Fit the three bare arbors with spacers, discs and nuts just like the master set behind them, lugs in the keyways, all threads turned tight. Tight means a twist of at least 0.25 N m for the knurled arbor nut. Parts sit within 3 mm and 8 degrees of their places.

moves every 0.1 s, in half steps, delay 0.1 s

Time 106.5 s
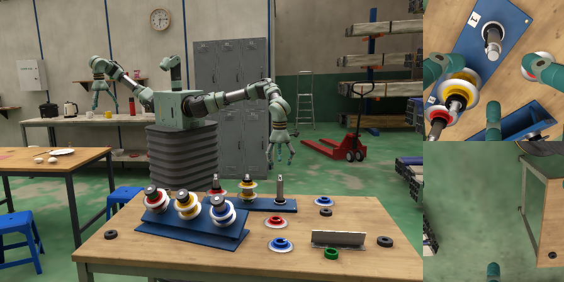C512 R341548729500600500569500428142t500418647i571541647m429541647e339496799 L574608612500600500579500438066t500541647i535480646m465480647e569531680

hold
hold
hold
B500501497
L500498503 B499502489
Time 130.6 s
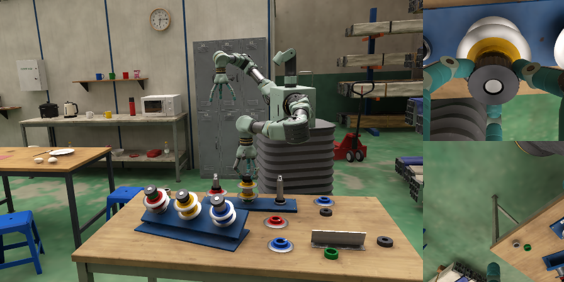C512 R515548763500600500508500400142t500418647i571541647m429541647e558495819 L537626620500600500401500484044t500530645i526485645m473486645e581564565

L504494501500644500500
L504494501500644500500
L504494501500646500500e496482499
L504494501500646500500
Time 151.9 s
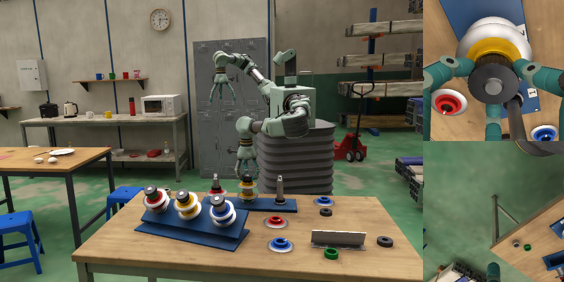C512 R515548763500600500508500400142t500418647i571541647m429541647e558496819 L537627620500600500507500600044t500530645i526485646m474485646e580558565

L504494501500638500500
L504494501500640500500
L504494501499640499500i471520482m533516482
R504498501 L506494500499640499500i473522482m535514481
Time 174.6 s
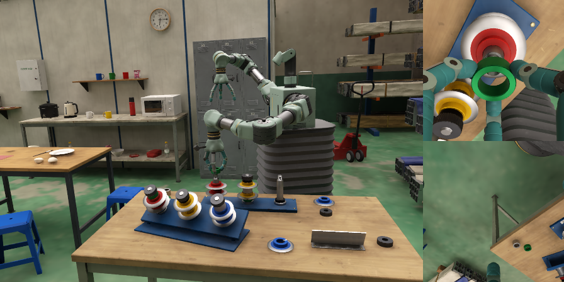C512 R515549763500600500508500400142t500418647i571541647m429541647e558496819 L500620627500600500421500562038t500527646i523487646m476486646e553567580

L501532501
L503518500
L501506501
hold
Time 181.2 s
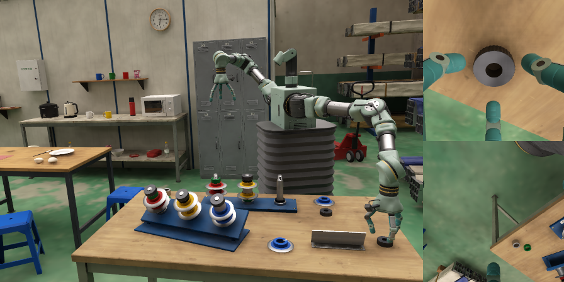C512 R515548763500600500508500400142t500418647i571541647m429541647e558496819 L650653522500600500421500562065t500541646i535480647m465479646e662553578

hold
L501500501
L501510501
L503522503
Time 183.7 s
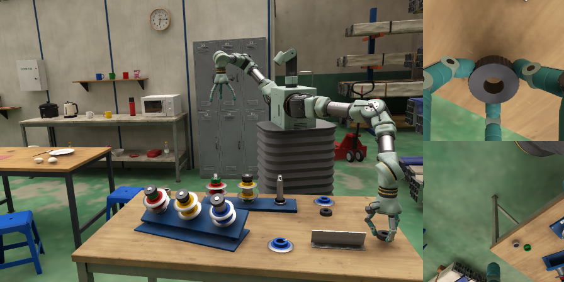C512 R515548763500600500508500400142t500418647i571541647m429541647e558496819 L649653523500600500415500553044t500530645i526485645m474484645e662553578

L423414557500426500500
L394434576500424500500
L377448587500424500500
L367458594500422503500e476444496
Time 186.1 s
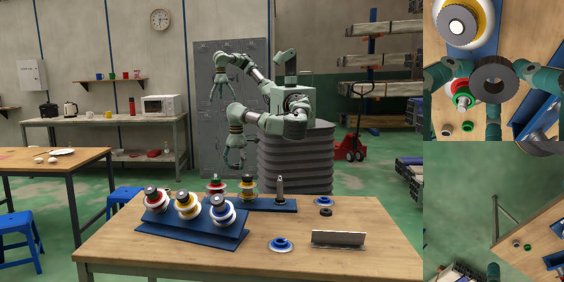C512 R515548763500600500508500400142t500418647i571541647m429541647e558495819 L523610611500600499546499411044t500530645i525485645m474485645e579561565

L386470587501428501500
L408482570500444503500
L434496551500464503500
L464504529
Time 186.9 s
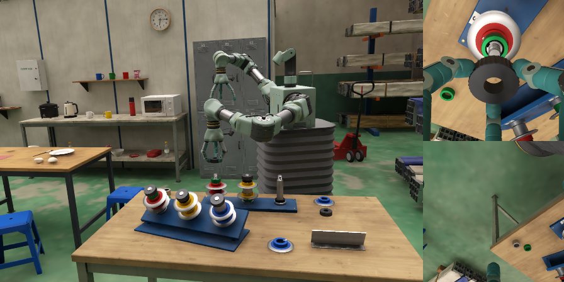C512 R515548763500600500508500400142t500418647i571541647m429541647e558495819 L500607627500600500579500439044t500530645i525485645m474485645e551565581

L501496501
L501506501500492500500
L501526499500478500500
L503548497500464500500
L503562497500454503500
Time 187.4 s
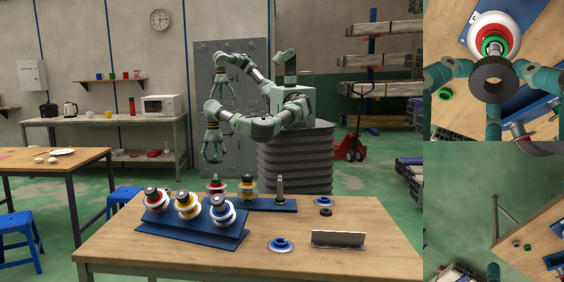C512 R515549763500600500508500400142t500418647i571541647m429541647e558495819 L500609627500600500581499442044t500530645i525485645m474485645e551566581

L503562497500454503500
L503550500500460500500
L503536500500470500500
L501524501
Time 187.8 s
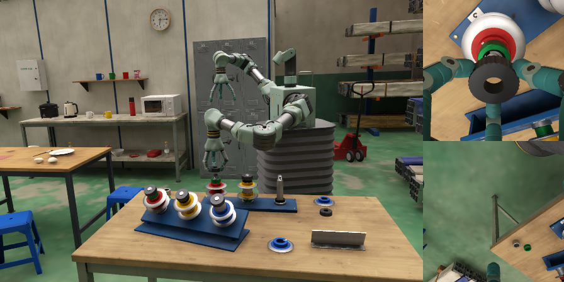C512 R515549763500600500508500400142t500418647i571541647m429541647e558495819 L500619627500600500593500464044t500530645i525485645m474485645e553574582

L501524501
L501526501
L503526500500518500500
L503514500500550500500
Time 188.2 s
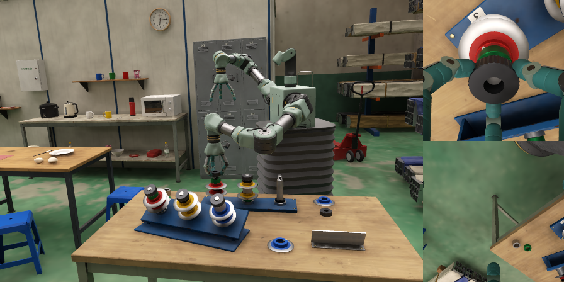C512 R515549763500600500508500400142t500418647i571541647m429541647e558495819 L500624627500600500596500471044t500530645i525485645m474485645e554578583

L503506500500586500500
L501502499500614500500i471518483
L501502499500630500500
L501502499500638500500
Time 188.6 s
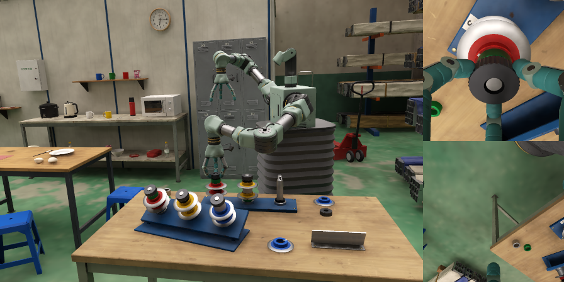C512 R515548763500600500508500400142t500418647i571541647m429541647e558495819 L500626627500600500578500437044t500530645i525485645m473485645e554576582

L501502499500640500500
L500502500500642500500
L500502500500642500500
L500502500500642500500
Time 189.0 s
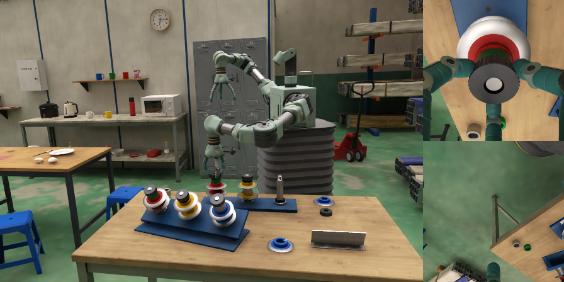C512 R515549763500600500508500400142t500418647i571541647m429541647e558495819 L500626627500600500511500401044t500530645i526486645m474485645e553570581

L500502500500642500500
L500500500500642500500
L500500500500642500500
L501500501500642500500
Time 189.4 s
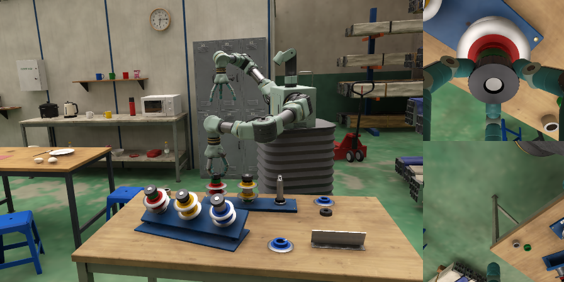C512 R515548763500600500508500400142t500418647i571541647m429541647e558495819 L500626627500600500437500423044t500530645i526486645m474485645e553565580

L501500501500642500500
L501500501500642500500
L501500501500642500500
L501500501500642500500
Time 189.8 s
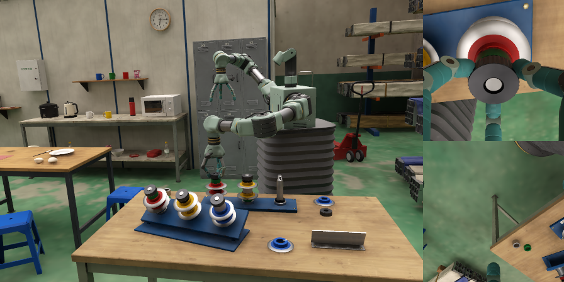C512 R515549763500600500508500400142t500418647i571541647m429541647e558495819 L500626627500600499400500491044t500530645i526485645m474485645e552561580

L501500501500642500500
L501500501500642500500
L501500501500642500500
L501500501500642500500
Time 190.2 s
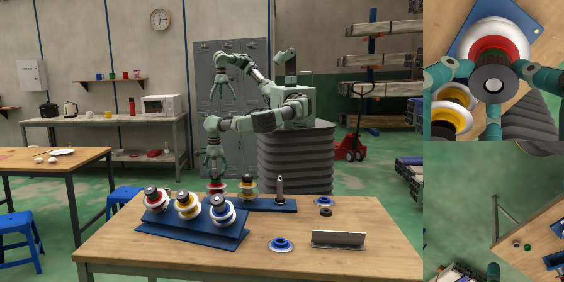C512 R515549763500600500508500400142t500418647i571541647m429541647e558495819 L500626627499600500424500565044t500530645i525485645m474485645e552556580

L501500501499642499500
L501500501499640499500
L501500501499640499500
L501500501499640499500
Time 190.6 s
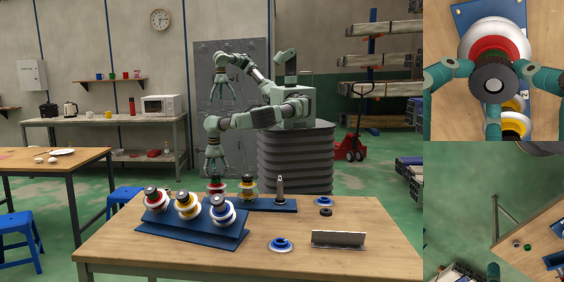C512 R515548763500600500508500400142t500418647i571541647m429541647e558495819 L500626627499600500494500600044t500530645i525485645m474485645e551552580

L503500500500642500500
L503500500500642500500
L503500500499642499500
L503500500499640499500
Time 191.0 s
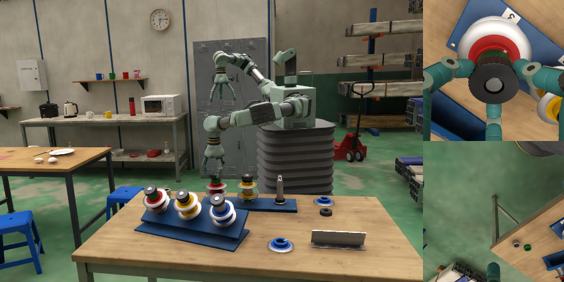C512 R515549763500600500508500400142t500418647i571541647m429541647e558495819 L500626627499600500567500574044t500530645i525485645m474485645e551549580

L503500500499616499500
L503500500500574500500
hold
hold
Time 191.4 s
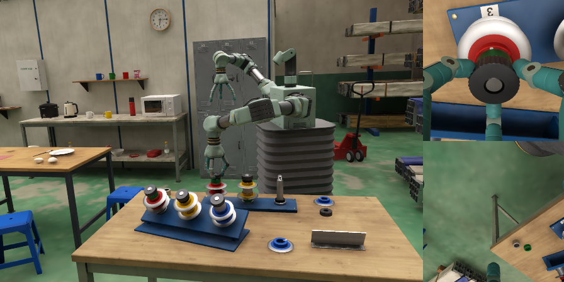C512 R515549763500600500508500400142t500418647i571541647m429541647e558495819 L500626627500600500599500516044t500530645i525485645m474485645e550546581

Li472519484m530518483
hold
L503500500499498499500t500481492i478515489m523514488
L503500500500484500500t500493498i492505497m508505497
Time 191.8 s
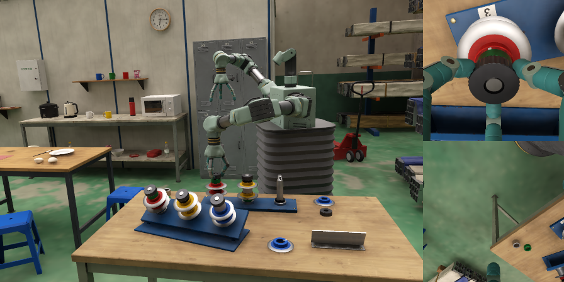C512 R515549763500600500508500400142t500418647i571541647m429541647e558495819 L500626627500600500599500511044t500530645i526486645m474485645e550546581

L503498500500464500500t500501500i500499500m499500500
L506498500500428500500t500502500i501498500m498499500
L504500501500396500500t500503500i502498500m497499500
L504500501500372500500t500504500i503498500m497499500
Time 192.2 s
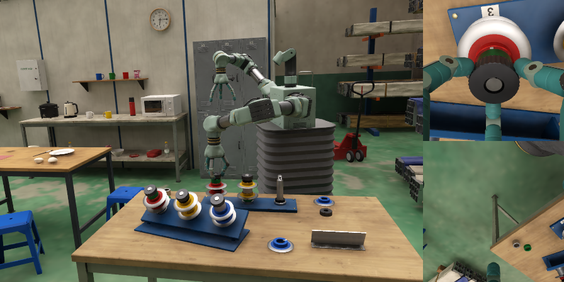C512 R515549763500600500508500400142t500418647i571541647m429541647e558495819 L500626627500600500596500527048t500532646i527485646m472484645e550546581

L503498500499364501500t500506501i506496501m494497501
L503496500500362500500i506496501m494497501
L503496500500362500500t500504501m496498501
L503496500500360500500i502499500
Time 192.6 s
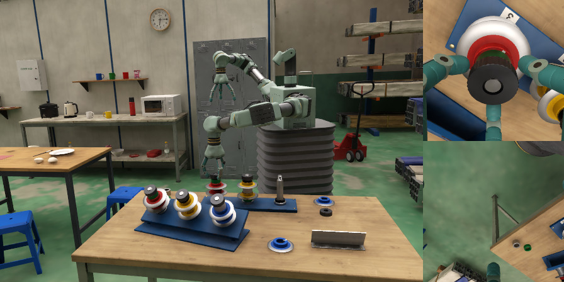C512 R515549763500600500508500400142t500418647i571541647m429541647e558495819 L500626627500600500553500585059t500538646i533481646m467481646e551550580

L503498500500360500500
L503498500499360501500
L503498500499362501500
L503498500500362500500
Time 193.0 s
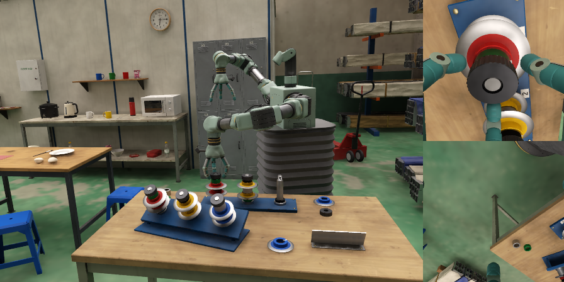C512 R515549763500600500508500400142t500418647i571541647m429541647e558495819 L500626627500600500477500597063t500540647i534480646m465480646e551554580

L501498501500362500500
L501498501500362500500
L501498501499362501500
L501496501499362501500
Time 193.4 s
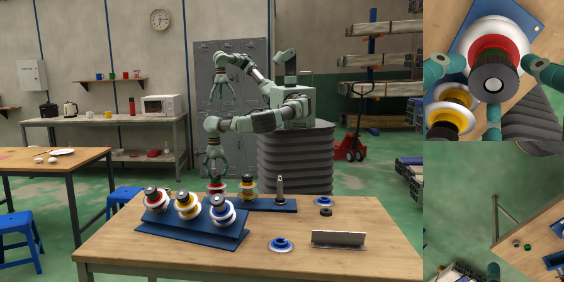C512 R515549763500600500508500400142t500418647i571541647m429541647e558495819 L501626627500600500415500552063t500540647i534480646m465480646e552558580

L503498500499362501500
L503498500501360501500
L503498500501360501500
L503498500501360501500
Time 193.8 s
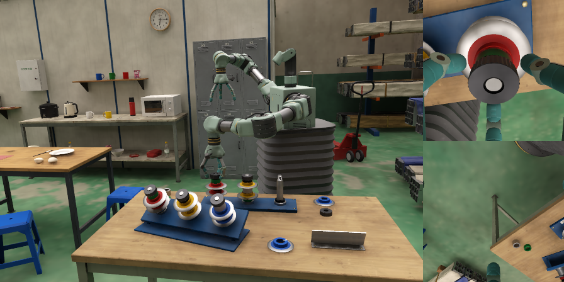C512 R515549763500600500508500400142t500418647i571541647m429541647e558495819 L500626627500600500403500476063t500540647i534480646m465480646e553562580

L503498500500362500500
L501498501500362500500
L501496501500362500500
L501496501500362500500
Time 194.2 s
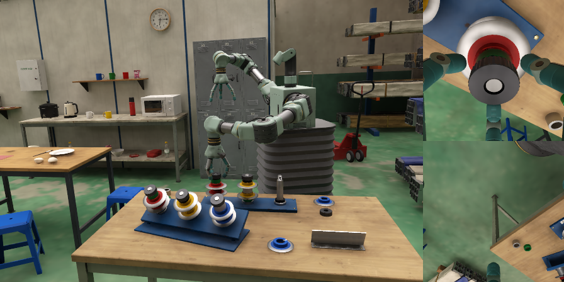C512 R515549763500600500508500400142t500418647i571541647m429541647e558495819 L501626627500600500449500414063t500540647i534480646m465480646e553567580

L503498500500362500500
L503498500500362500500
L503498500500364500500
L503498500500374500500
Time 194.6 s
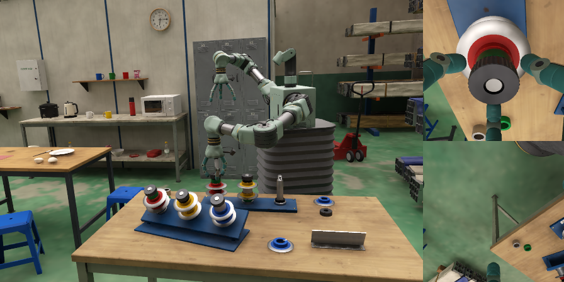C512 R515549763500600500508500400142t500418647i571541647m429541647e558495819 L500626627500600500525500403063t500540647i534480646m465480646e554572581

L501498501500392500500t500496500i497502500m504502500
L501498501500442500500t500488500i490506500m510505500
L501496501500496500500t500497500i498501500m502501500
L503498500499558501500t500492497i489506497m510506497
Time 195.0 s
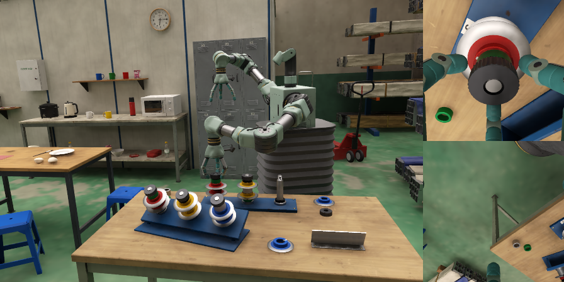C512 R515549763500600500508500400142t500418647i571541647m429541647e558495819 L500626627500600500577500436056t500536647i532482646m468482646e554576582

L503498500499602501500t500483494i479512491m522512491
L503498500500630500500t500472488i467519482m533519482
L503496500500642500500t500473488i468519481m534518481
L503496500500644500500
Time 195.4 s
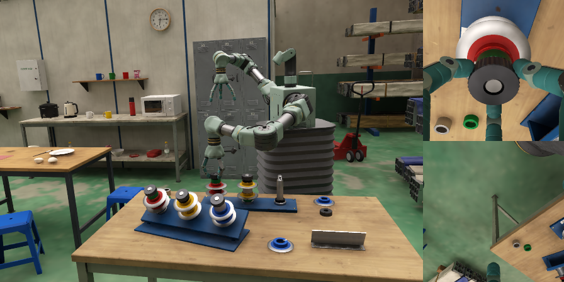C512 R515549763500600500508500400142t500418647i571541647m429541647e558495819 L500626627500600500542500409044t500530646i526485645m473485645e554573581

L501496501500644500500i469519482
L501496501500644500500
L501494501500646500500
L504494501500646500500
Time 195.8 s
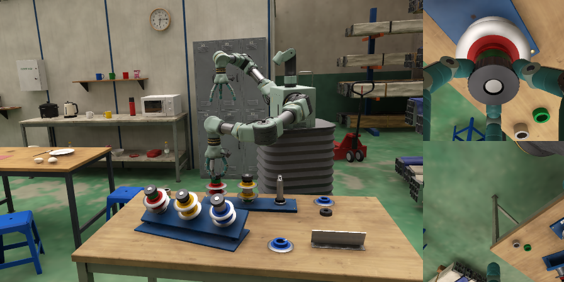C512 R515549763500600500508500400142t500418647i571541647m429541647e558495819 L500626627500600500462500408044t500530645i526485645m474485645e553568580

L504494501500646500500
L504496501500644500500
L504494501500644500500
L504494501500644500500
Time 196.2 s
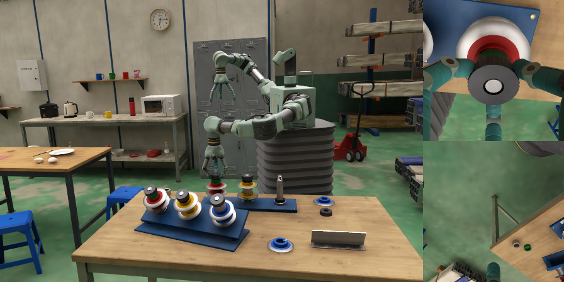C512 R515549763500600500508500400142t500418647i571541647m429541647e558495819 L500626627500600500406500466044t500530645i526485645m474485645e553563579

L504494501500646500500
L504494501500646500500
L504494501500646500500
L504494501500644500500
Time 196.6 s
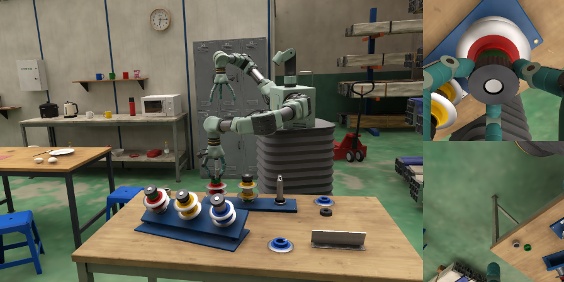C512 R515549763500600500508500400142t500418647i571541647m429541647e558495819 L500627627500600500411500546044t500530645i526486645m474485645e552558579

L504494501500644500500
L503494500500644500500
L503494500500646500500i467518481m531519482
L503494500500646500500
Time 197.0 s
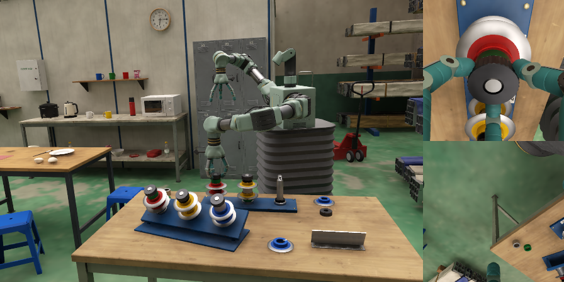C512 R515549763500600500508500400142t500418647i571541647m429541647e558495819 L500627627500600500473500596044t500530645i526486645m475485645e552554580

L503494500500646500500
L504494501500644500500
L503494500499644501500
L503494500500644500500
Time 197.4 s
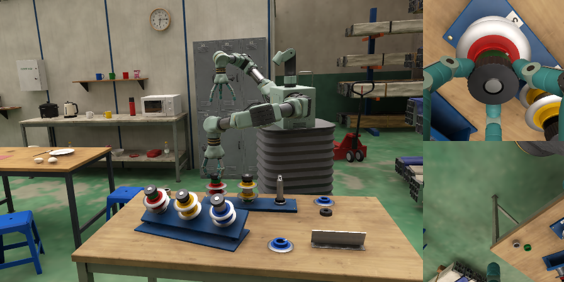C512 R515549763500600500508500400142t500418647i571541647m429541647e558495819 L500627627500600500553500585044t500530645i526485646m474485645e551550580

L503494500500646500500
L503494500500646500500
L503494500500638500500
L503494500500600500500
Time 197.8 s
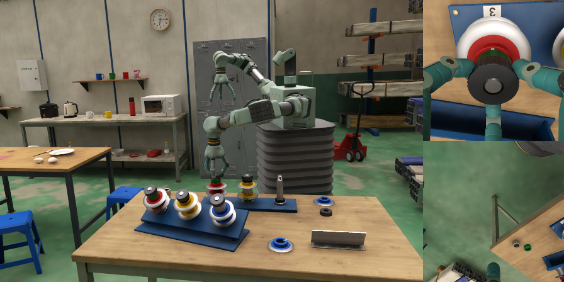C512 R515549763500600500508500400142t500418647i571541647m429541647e558495819 L500627627500600500598500519044t500530645i526485646m474485645e550547581

hold
hold
L503494500499506501500
hold
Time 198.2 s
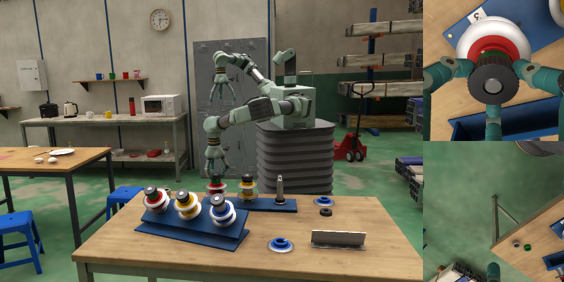C512 R515549763500600500508500400142t500418647i571541647m429541647e558495819 L500627627500600500597500476044t500530645i526485646m474485645e550545581

hold
L503494500500500500500
L503494500500492500500t500487496i483510493m517510493
L503496500500476500500t500501500i499500500m501500500
